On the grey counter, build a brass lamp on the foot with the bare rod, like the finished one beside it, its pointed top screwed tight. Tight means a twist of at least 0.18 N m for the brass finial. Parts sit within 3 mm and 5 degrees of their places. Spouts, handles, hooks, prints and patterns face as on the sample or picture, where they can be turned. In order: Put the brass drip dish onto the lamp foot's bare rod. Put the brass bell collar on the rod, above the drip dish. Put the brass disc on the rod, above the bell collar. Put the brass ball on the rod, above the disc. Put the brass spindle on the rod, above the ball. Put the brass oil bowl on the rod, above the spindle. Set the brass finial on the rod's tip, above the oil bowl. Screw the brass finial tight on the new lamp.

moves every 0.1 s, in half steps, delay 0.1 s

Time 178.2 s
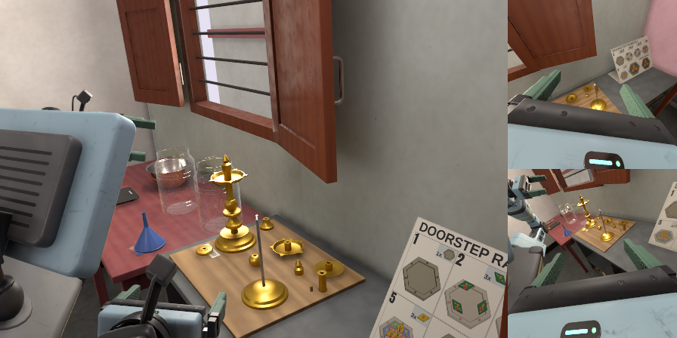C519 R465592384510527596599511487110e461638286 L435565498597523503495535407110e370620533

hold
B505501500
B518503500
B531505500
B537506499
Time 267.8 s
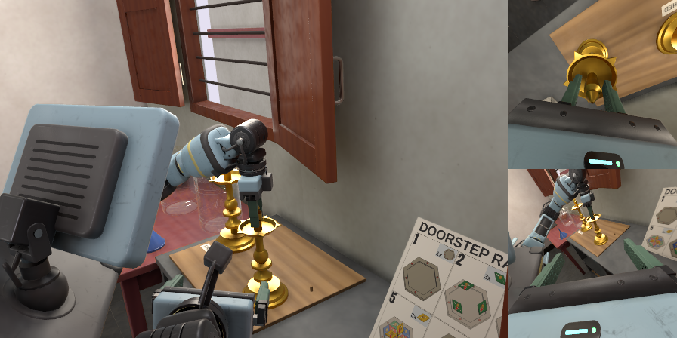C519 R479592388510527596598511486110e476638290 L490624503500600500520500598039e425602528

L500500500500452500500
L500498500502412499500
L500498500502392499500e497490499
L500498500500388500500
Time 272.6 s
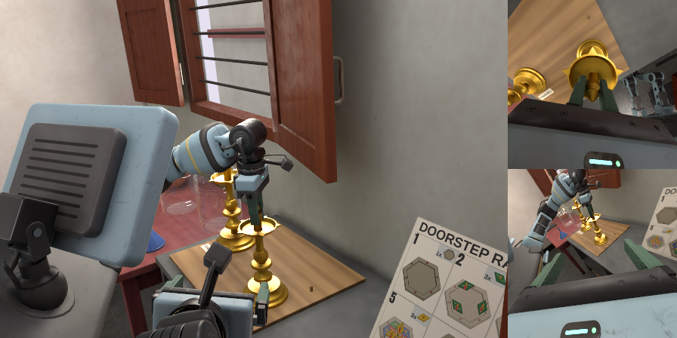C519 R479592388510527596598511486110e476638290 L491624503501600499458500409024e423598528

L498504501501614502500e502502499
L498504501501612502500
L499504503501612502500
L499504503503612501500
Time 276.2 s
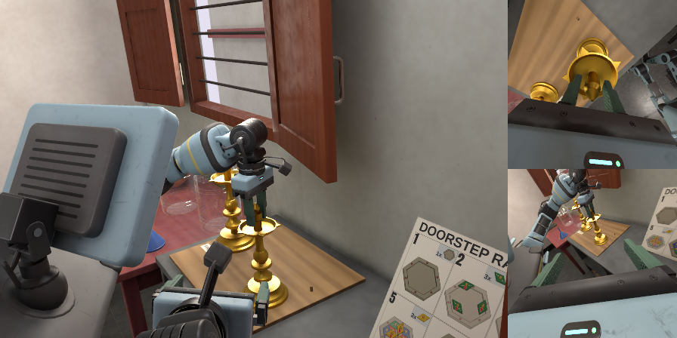C519 R479592388510527596598511486110e476638290 L490624503500600500451500413039e424599527

L500498500501386497500
L500500500500386500500
L500500500500388500500e497492499
L500500500502388499500
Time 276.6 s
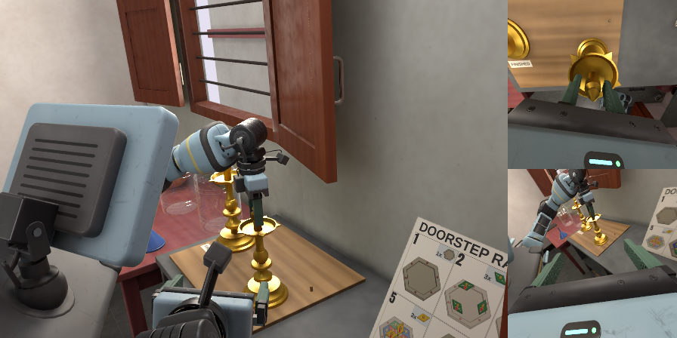C519 R479592388510527596598511486110e476638290 L490624503500600499532500405039e423597527

L500500500502388499500
L500500500500388500500
L500500500500388500500e496492499
L500500500502388499500
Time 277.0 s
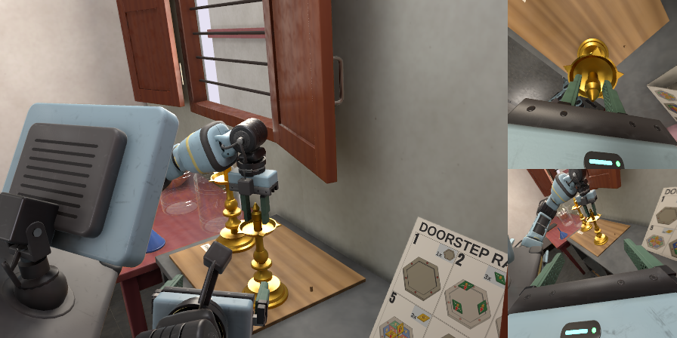C519 R479592388510527596598511486110e476638290 L490624503500600500592500460039e423596527

L500500500502388499500
L500500500500388500500e496492499
L500500500500388500500
L500500500502388499500
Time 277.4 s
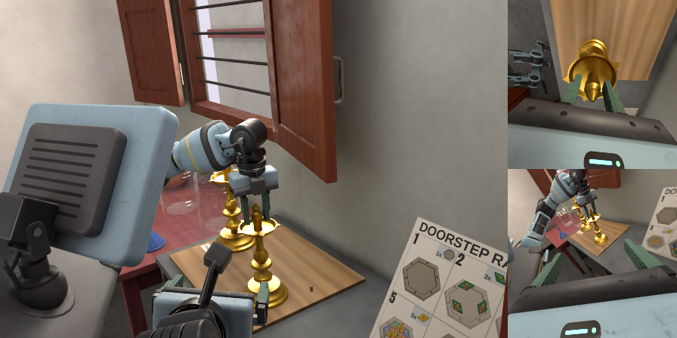C519 R479592388510527596598511486110e476638290 L490624503500600500591500541039e422594527

L500500500502412499500
L500500500499456498500
hold
hold
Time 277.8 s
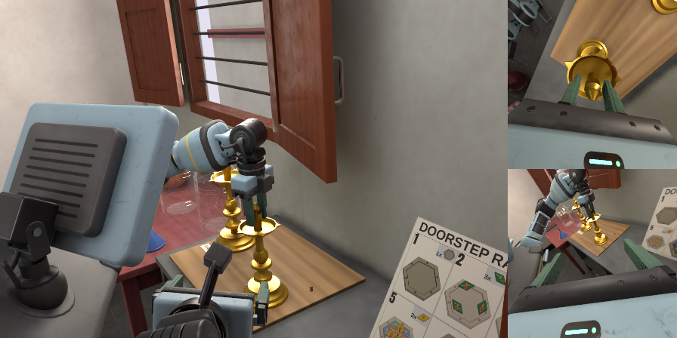C519 R479592388510527596598511486110e476638290 L490624503500600500560500580039e422594527

hold
L500500500501546502475e499496498
L500502500501592502500
L500502500500612500500
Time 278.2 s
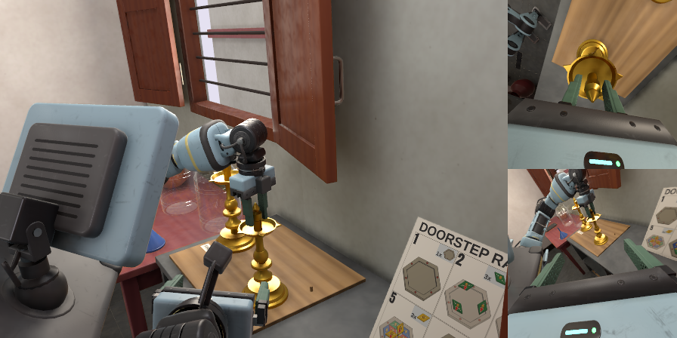C519 R479592388510527596598511486110e476638290 L490624503500600500577500564031e422594527

L500502500498612501500
L500502500498612501500e501506502
L500504500498612501500
L498504501499612503500
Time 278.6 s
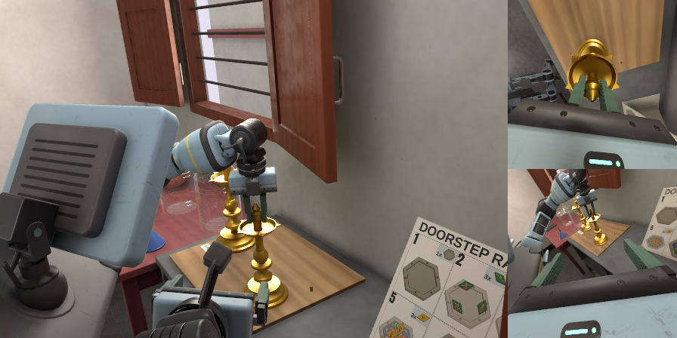C519 R479592388510527596598511486110e476638290 L491624503501600500599499487025e422595527

L498504501499614503500
L498504501499614503500e500502500
L498506501499612503500
L498506501499612503500
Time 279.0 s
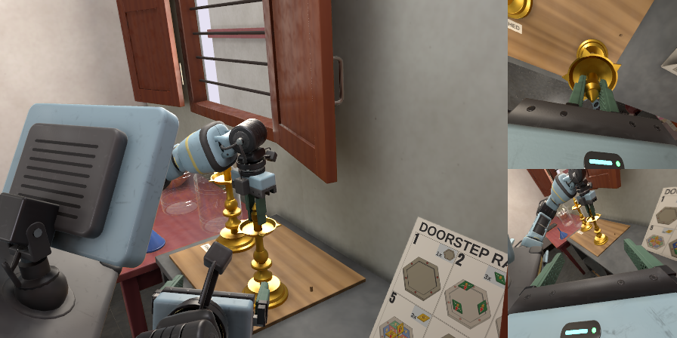C519 R479592388510527596598511486110e476638290 L491624503501600500557499418025e423596527

L498506501499612503500
L498506501501612504500
L498504501501612504500e502500499
L498504501501612504500
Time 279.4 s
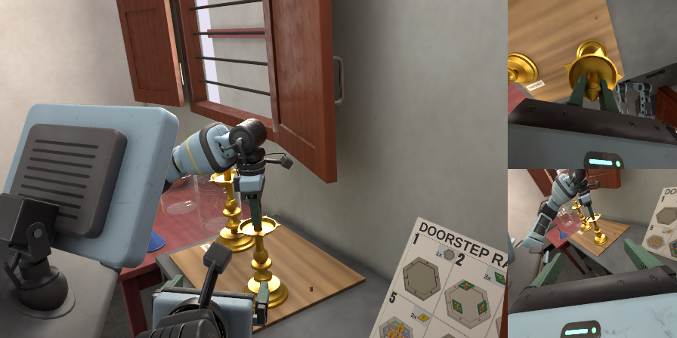C519 R479592388510527596598511486110e476638290 L491624503501600500478500403025e423598528

L498504501501614504500
L498504501501614504500
L498506501501612504500
L499506503503612501500e502500499
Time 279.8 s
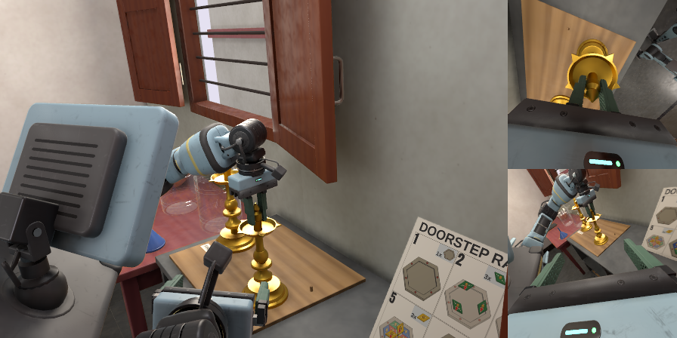C519 R479592388510527596598511486110e476638290 L491624503501600499413500451025e424599528

L499506503503612501500
L499506503503612501500
L499506503503612501500
L499506503503612501500
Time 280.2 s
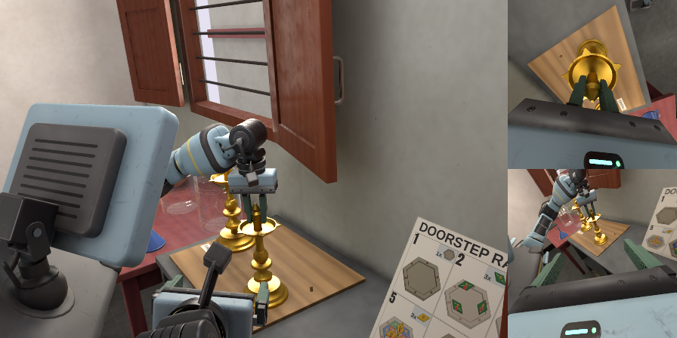C519 R479592388510527596598511486110e476638290 L490624503501600499405501532024e424600528

L499504503503612501500e502502499
L501504502503614501500
L501504502502614499500
L501504502502612499500e500502500
